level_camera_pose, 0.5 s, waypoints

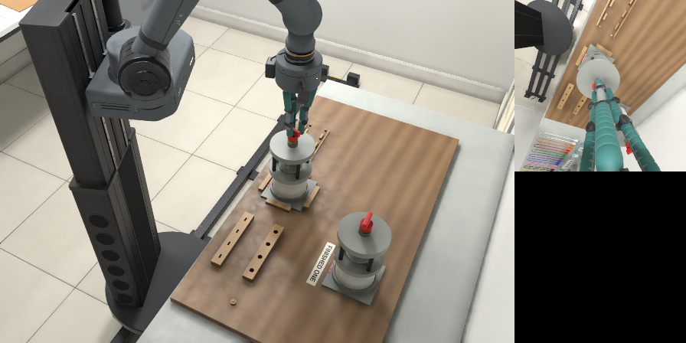R 89 832 950, 0 100 -1, 69 1 72, 17. Base. Camera 1070, 0 72 70, 100 0 0
R522708487500600499569501572017 B500500500

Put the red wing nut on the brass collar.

R522709486500600500594500467008
